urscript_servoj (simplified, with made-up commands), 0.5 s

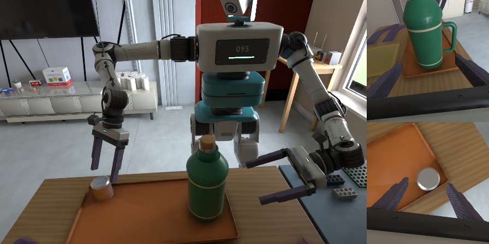R joints 102 89 -119 112 59 -63 -112, 440 -517 94, 35 -25 -90, -57 -82 0, 92. L joints 42 21 -39 71 -77 69 -74, 529 -21 125, -1 -93 -37, -100 1 0, 128. Torso joints 348. Base. Camera 958 -239 608, -85 0 -53, 2 100 -3
right: servoj([1.7868, 1.5450, -2.0731, 1.9508, 1.0332, -1.1034, -1.9545])
right: rq_move(73)
left: servoj([0.7328, 0.3636, -0.6802, 1.2415, -1.3494, 1.2050, -1.2847])
left: rq_move(0)
set_torso([0.348])
set_base([0.000, 0.000, 0.0000])

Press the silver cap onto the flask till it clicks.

right: servoj([1.6617, 1.4304, -2.1251, 1.7779, 1.0091, -0.9055, -1.9091])
right: rq_move(152)
left: servoj([0.7325, 0.3639, -0.6802, 1.2423, -1.3495, 1.2048, -1.2843])
set_base([0.000, 0.000, 0.0001])
